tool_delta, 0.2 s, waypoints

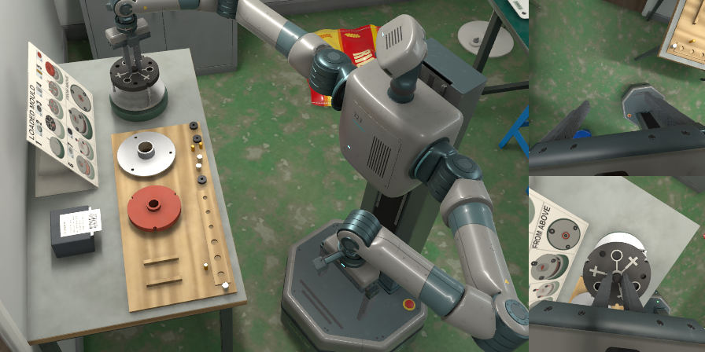R -381 1432 1555, 0 100 -1, 85 0 53, 21. L 225 1315 688, 0 100 0, -60 0 80, 128. Base. Camera 1608, 3 79 61, 100 -3 0

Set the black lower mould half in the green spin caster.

R517506512500501500479 L500500500
